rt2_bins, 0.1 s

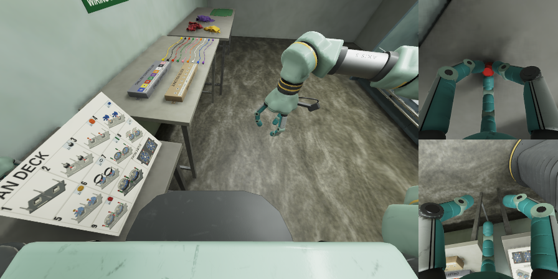R 461 -223 208, 0 0 -100, -59 81 0, 50, tips 0 -33 147, 29 17 147, -29 16 147. L 336 810 19, 4 25 -97, 93 -35 -5, 14, tips 0 15 146, 14 -7 146, -12 -7 146. Base. Head 0 52. Camera 100 1 584, 62 0 -79, 0 -100 0

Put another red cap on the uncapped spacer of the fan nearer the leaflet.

0 128 128 128 128 128 128 165 128 128 128 128 128 128 128 128 128 128 128 129 128 128 128 255 128 128 128 128 128 128 128 128 128 128 128 128 128 128
